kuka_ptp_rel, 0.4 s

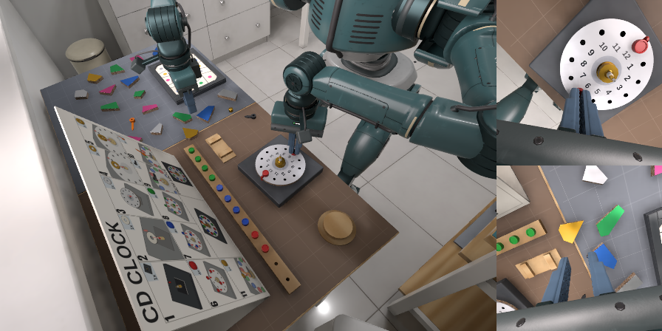R joints 114 41 -116 101 -74 78 74, 462 -195 856, 0 0 -100, -34 -94 1, 25. L joints 91 32 -93 118 -92 87 -63, 364 77 812, 2 0 -100, 50 -86 1, 3. Torso joints 257. Base. Camera 719 321 1332, -38 -45 -81, -71 70 -6

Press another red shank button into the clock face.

R: PTP_REL {A1 0.14, A2 0.19, A3 -0.01, A4 0.44, A5 -0.13, A6 -0.06, A7 0.26}
L: PTP_REL {A1 4.89, A2 1.93, A3 4.77, A4 -4.73, A5 6.83, A6 5.00, A7 -6.90}
L: GRIP(25.2)
